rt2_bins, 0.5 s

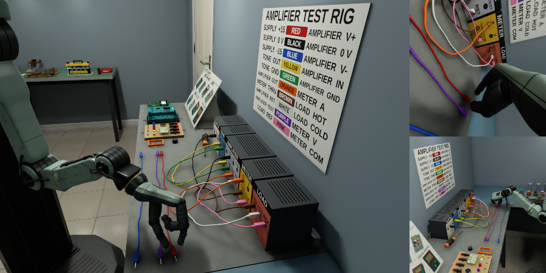R 645 37 41, 46 -42 -78, 76 64 11, 8, tips 19 37 148, 21 75 150, 8 52 90, -14 48 80. Base. Camera 944 -334 576, -44 78 -44, 87 49 1

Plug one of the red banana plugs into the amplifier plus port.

0 127 128 140 128 128 155 238 128 128 128 128 128 128 128 128 128 128 128 128 128 128 128
